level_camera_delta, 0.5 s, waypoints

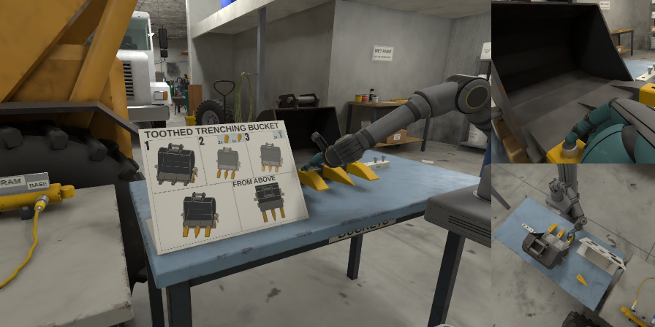R 205 272 916, -65 61 46, 56 -3 83, 18, tips 13 18 104, 15 60 105, 5 36 62. Base. Camera 378, 0 27 96, 100 0 0

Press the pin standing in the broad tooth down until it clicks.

R528471514498505500501t500500500i495502500m500500499 B500500500
